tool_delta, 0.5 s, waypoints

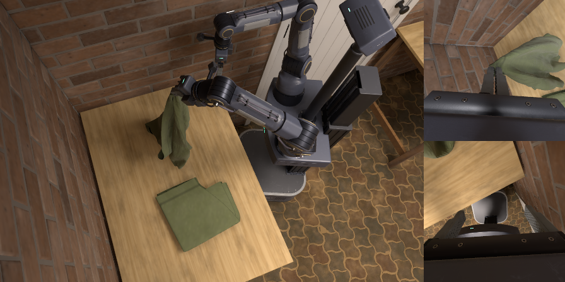R 103 1135 842, 0 100 0, 4 0 100, 110. L -64 947 577, -63 68 38, 66 72 -20, 3. Base. Camera 1448, 6 92 39, 100 -6 0

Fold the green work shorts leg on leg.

R500500500500500500500 L526457452519505500498
